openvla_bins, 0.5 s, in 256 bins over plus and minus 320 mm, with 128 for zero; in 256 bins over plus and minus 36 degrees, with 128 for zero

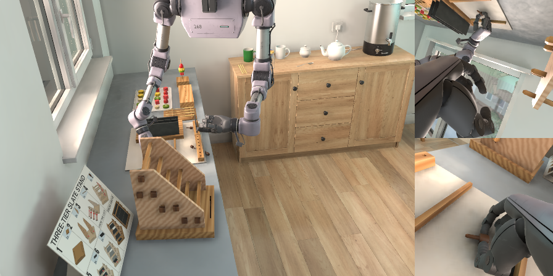R -256 90 2030, 30 76 58, 27 52 -81, 3, tips 16 33 108, 22 57 109, 5 44 67, -11 40 59, -27 38 54. L -36 -48 1666, -89 -8 -45, 45 -1 -89, 11, tips 15 -28 108, 22 -65 110, 5 -43 74, -11 -40 66, -27 -38 59. Base. Camera 1083, -6 -86 -50

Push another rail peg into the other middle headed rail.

127 115 120 129 130 128 0 128 128 128 128 128 128 128 128 127 128 128 127 128 128 127 128 128 128 128 128 128 28 128 128 128 128 128 128 128 128 128 128 128 128 128 128 128 128 128 128
